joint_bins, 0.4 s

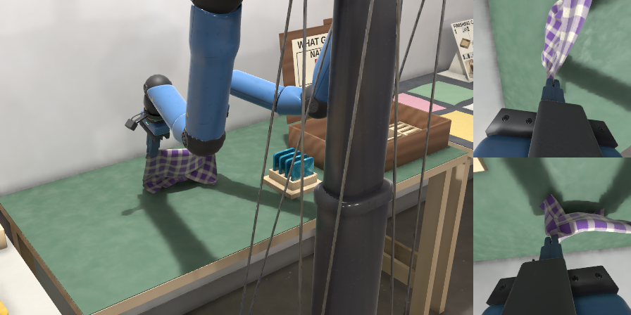R joints -22 12 88 -7 -82 -162, 551 -54 967, 33 -1 -95, -6 100 -3, 2. L joints -10 9 92 -3 -85 -80, 552 144 967, 29 0 -96, -96 0 -29, 2. Torso joints 843. Base. Camera -880 863 1678, 74 -53 -42, -59 -81 -1

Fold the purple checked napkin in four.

112 106 130 116 160 148 8 132 98 138 127 165 125 8 128 128 128 128
